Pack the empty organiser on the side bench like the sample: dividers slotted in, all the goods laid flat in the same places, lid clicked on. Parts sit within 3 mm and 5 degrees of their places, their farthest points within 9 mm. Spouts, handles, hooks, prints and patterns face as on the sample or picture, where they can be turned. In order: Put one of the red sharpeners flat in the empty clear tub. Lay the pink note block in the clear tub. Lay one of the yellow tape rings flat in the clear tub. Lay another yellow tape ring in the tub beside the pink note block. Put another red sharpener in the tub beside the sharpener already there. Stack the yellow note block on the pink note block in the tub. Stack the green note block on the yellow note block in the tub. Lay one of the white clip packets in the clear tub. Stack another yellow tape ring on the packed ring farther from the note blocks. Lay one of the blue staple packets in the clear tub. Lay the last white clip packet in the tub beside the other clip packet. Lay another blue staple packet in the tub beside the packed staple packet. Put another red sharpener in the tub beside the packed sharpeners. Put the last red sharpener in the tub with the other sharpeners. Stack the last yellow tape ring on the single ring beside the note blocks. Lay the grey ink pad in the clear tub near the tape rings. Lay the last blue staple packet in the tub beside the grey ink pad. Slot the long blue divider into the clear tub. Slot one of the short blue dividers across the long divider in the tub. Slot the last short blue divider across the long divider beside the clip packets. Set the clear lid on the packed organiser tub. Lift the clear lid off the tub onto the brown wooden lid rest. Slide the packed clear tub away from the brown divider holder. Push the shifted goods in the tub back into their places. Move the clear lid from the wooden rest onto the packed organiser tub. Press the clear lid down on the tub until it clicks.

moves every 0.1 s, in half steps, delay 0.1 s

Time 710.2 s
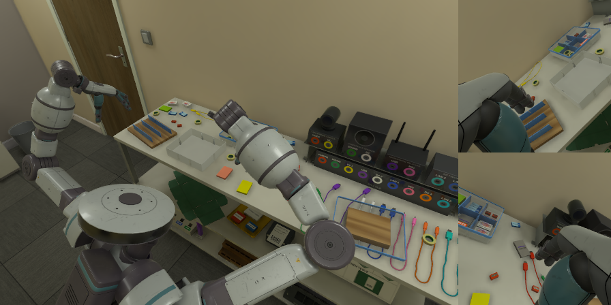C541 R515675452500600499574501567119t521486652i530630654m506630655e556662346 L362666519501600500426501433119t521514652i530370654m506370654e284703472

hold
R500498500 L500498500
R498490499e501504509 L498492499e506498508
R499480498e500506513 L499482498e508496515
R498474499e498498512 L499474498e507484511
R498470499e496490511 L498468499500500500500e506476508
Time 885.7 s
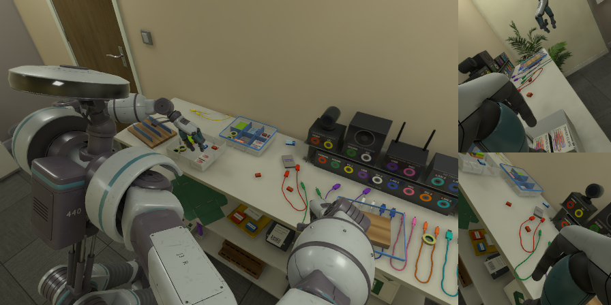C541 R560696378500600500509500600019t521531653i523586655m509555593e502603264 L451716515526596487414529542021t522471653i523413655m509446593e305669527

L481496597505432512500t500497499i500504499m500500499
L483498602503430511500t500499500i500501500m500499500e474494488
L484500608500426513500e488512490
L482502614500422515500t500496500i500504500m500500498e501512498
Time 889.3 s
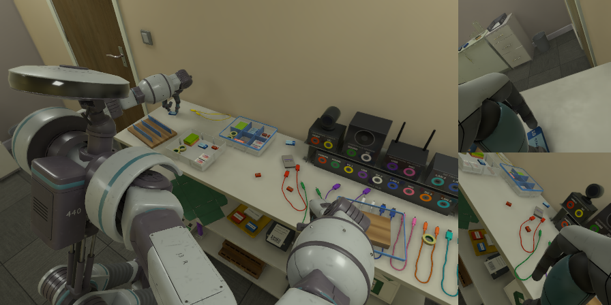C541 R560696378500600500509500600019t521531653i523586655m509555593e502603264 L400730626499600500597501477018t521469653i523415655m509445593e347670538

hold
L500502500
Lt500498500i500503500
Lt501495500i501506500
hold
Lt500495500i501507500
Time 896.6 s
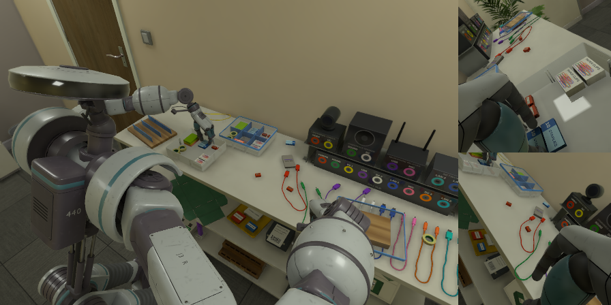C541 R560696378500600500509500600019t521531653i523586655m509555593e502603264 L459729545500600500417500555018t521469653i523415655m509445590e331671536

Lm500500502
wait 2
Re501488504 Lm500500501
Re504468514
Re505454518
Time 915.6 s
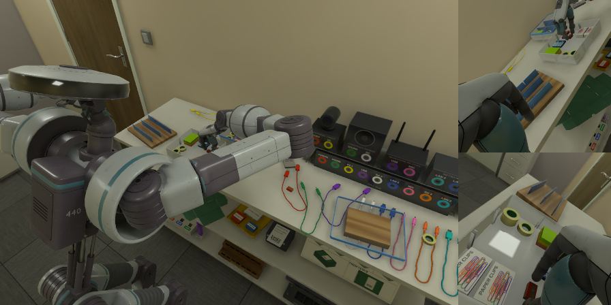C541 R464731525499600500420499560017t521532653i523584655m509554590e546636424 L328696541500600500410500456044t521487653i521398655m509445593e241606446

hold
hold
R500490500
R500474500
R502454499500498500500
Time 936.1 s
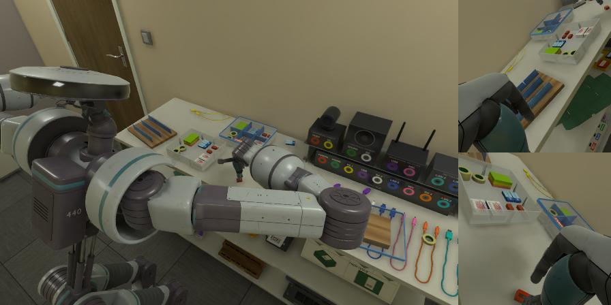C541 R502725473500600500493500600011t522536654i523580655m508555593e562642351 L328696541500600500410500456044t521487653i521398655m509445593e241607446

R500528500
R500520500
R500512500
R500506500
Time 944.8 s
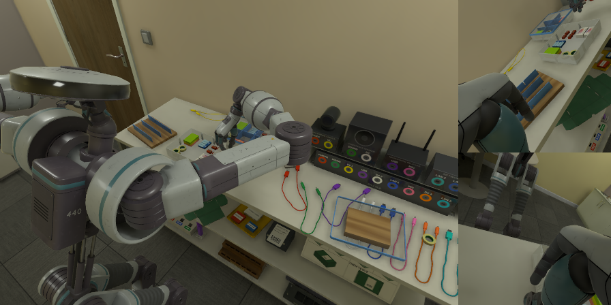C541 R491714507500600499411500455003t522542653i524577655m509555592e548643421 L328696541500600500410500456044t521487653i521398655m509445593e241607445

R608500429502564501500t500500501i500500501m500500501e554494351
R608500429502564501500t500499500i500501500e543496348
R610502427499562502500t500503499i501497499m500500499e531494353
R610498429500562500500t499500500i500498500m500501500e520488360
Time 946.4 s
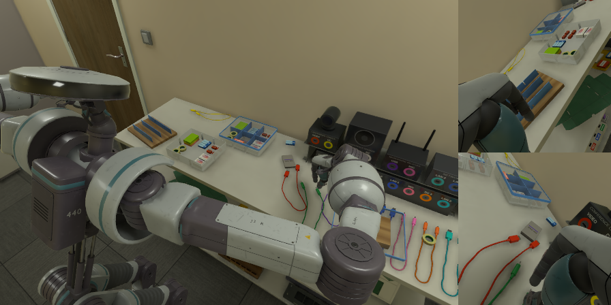C541 R585714446499600500487500599003t521541654i524575655m509554593e553637317 L328696541500600500410500456044t521487653i521398655m509445593e241607446

R607502430501562498500
R607500430499564498500
R607500430499564498500
R609500431499564498500
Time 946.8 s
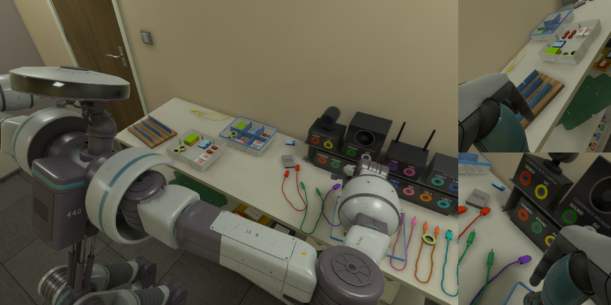C541 R608714430499600501534500594003t522541654i524575655m509554593e549637307 L328696541500600500410500456044t521487653i521398655m509445593e241607446

R609500431499564498500
R609500433499562498500
R607502432499562498500
R607500432499564498500
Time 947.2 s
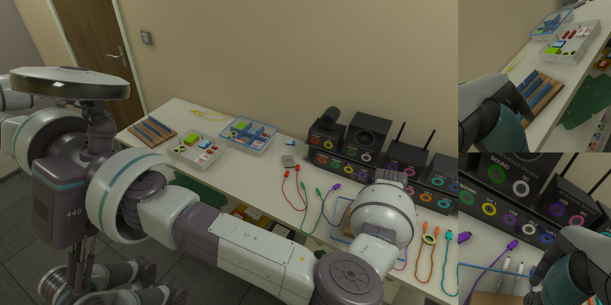C541 R631714415499600501573500568003t522541654i524575655m509554593e548637305 L328696541500600500410500456044t521487653i521398655m509445593e241607446

R607502432499562498500e516498528
R601508437499556498500e519498535
R590514444499548498500e522500542
R575528454496534499500e519502541
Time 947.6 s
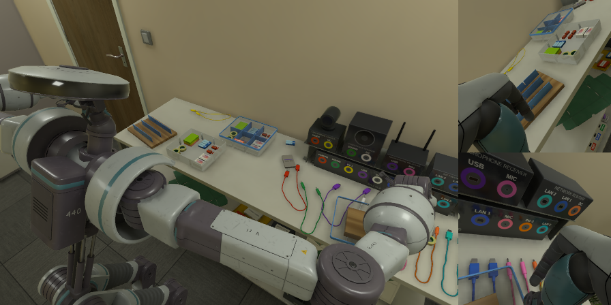C541 R654715400499600502596500529003t522541654i524575655m509554593e550637310 L328696541500600500410500456044t521487653i521398655m509445593e241606446

R562532463496522499500
R543530476
R524522489
R509512497499500498500
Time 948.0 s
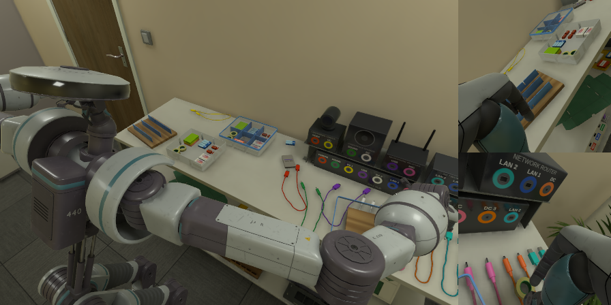C541 R667721391499600501599501511003t522541654i524575655m509554593e554638318 L328696541500600500410500456044t521487653i521398655m509445593e241606446

hold
hold
hold
R502502501500494500500
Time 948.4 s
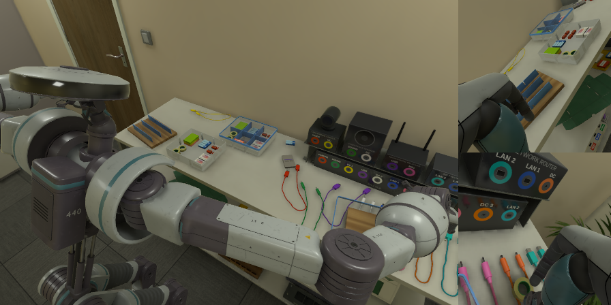C541 R668722391500600501599500511003t522541654i524575655m509554593e554638319 L328696541500600500410500456044t521487653i521398655m509445593e241606446

R502504499500486500500
R503506497500472500500
R502508494500458500500
R504510493500452500500
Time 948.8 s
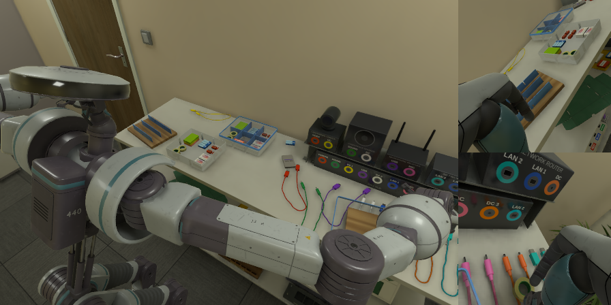C541 R669723391500600500597500522003t522541654i524575655m509554593e554638318 L328696541500600500410500456044t521487653i521398655m509445593e241606446

R504510493500452500500
R506510495500452500500
R506516494500452500500
R506522495502456501500
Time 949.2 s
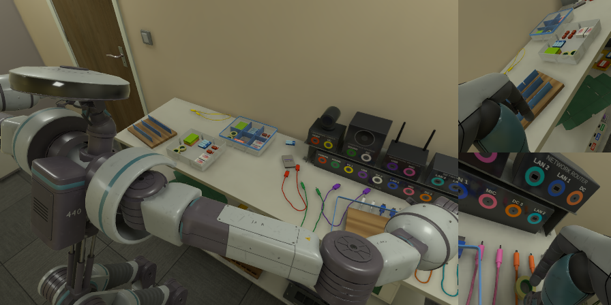C541 R669725389500600500584500555003t522541654i524575655m509554593e554640319 L328696541500600500410500456044t521487653i521398655m509445593e241606446

R503528497502470501500
R500528500500486500500
R500520500
R500510500t500503500i501497500
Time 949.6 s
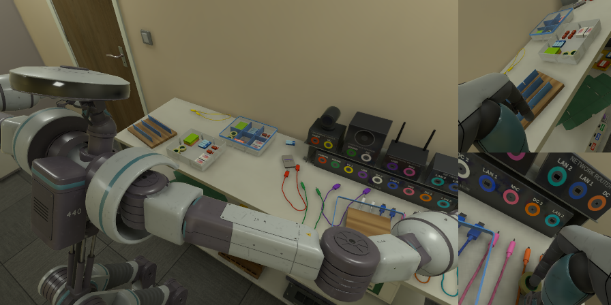C541 R670730389500600500569500572003t522541654i524575655m509554593e556644324 L328696541500600500410500456044t521487653i521398655m509445593e241606446

Rt500506500i501494500
R500502500t500506500
Rt500506500i501494500
Rt500503499i500497499
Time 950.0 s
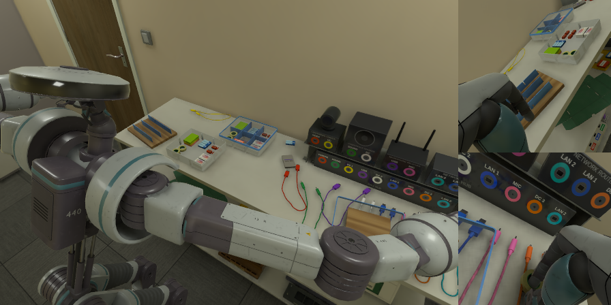C541 R670732389500600500569500573000t522545654i524571656m509554593e556645325 L328696541500600500410500456044t521487653i521398655m509445593e241606446

Rt500504498i500496498m500500497
Rm500499496
hold
Rm500500496
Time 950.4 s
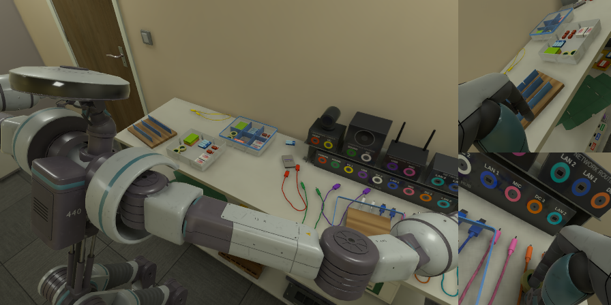C541 R670732389500600500569500572000t521546653i524570655m509554590e556645325 L328696541500600500410500456044t521487653i521398655m509445593e241606446

hold
R500496500
R500486500
R500466500
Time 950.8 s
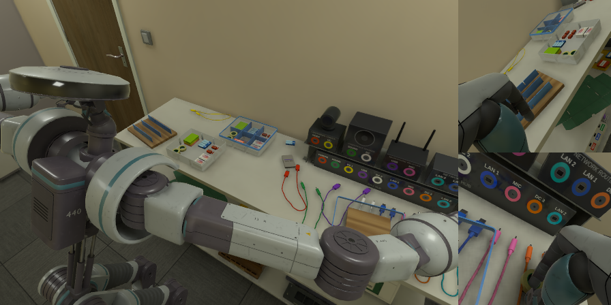C541 R670732389500600500569500572000t521546653i524570655m509554587e556645325 L328696541500600500410500456044t521487653i521398655m509445593e241606446

R498448501
R488436507500498500500e494472477
R473434515500496500500
R449448530500492500500
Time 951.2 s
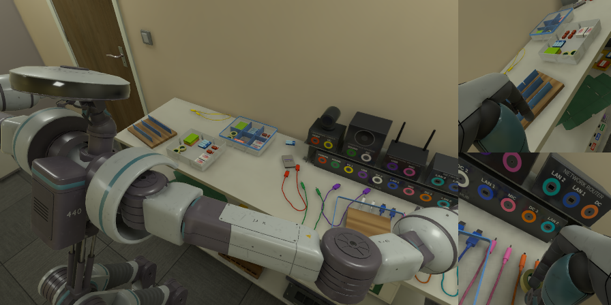C541 R669722389500600500569500573000t521546653i524570655m509554587e555641321 L328696541500600500410500456044t521487653i521398655m509445593e241606446

R428468543500490500500
R407484557499486502500
R392494565499484502500
R385500567501482502500
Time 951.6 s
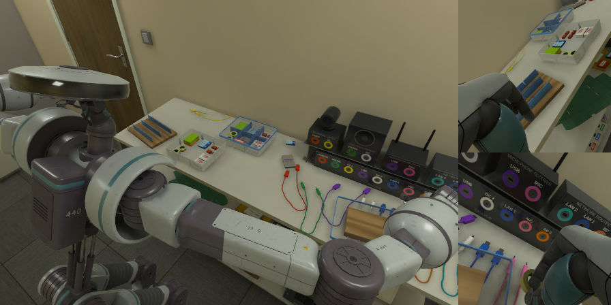C541 R655714398500600500563500578000t521546653i524570655m509554587e551637311 L328696541500600500410500456044t521487653i521398655m509445593e241606446

R385500567501482502500
R385502569501482502500
R385502569501482502500
R385500569501484502500
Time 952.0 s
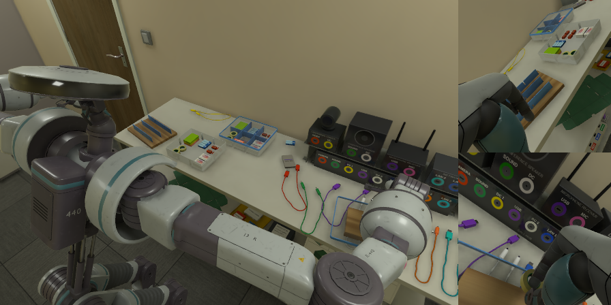C541 R630714413500600500553500585000t521546653i524570655m509554587e547636304 L328696541500600500410500456044t521487653i521398655m509445593e241606446

R383502568499484502500
R383502568499482502500
R385502569501482502500
R385502569501482502500
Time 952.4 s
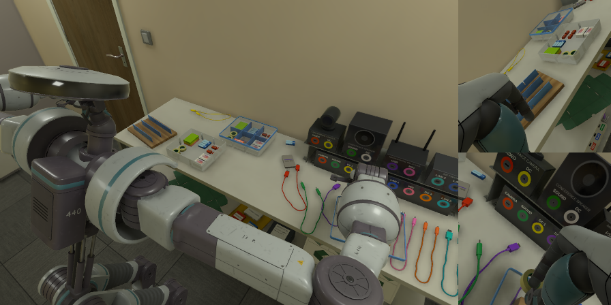C541 R605714427501600499542500591000t521546653i524570655m509554587e546636303 L328696541500600500410500456044t521487653i521398655m509445593e241606446

R385500569501482502500
R385500567499482502500e516500530 Le500502500
R385502569499482502500e520498537
R379498574502482501500
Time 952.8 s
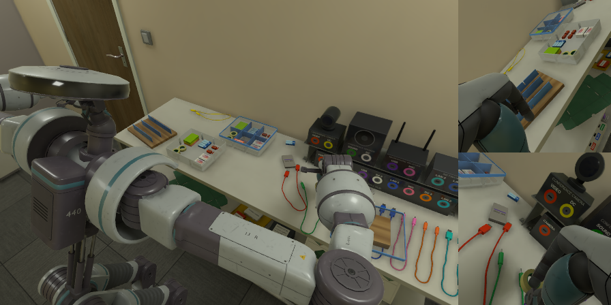C541 R581714441500600500530500595000t521546653i524570655m509554587e549637307 L328696541500600500410500456044t521487653i521398655m509445593e241606446

R378502571500482500500
R385502567499484502500
R385500567501484502500e526504566
R387500568501482502500e526502573
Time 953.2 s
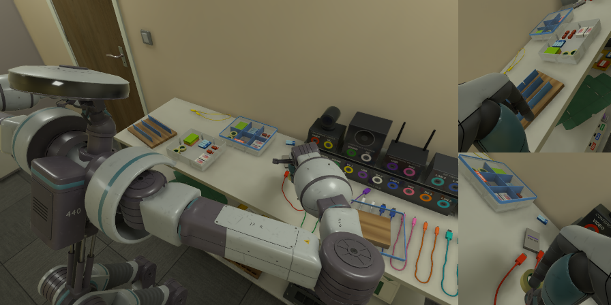C541 R555714456500600499517500598000t521546653i524570655m509554587e554638318 L328696541500600500410500456044t521487653i521398655m509445593e241606446

R385498569500482500500e526508579
R385500569500484500500e524508591
R383502567499484502500e521510594
R385500567501482502500e517510601
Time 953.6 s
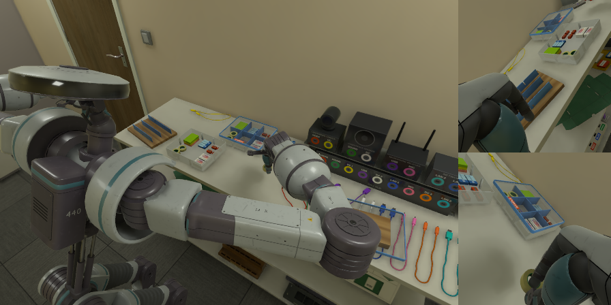C541 R530714471500600499505500600000t521546653i524570655m509554587e559639336 L328696541500600500410500456044t521487653i521398655m509445593e241606446

R385500567502482501500e513512609
R385500567502484501500e506514615
R383498568502484501500e500512621
R383500568500482500500e494512628
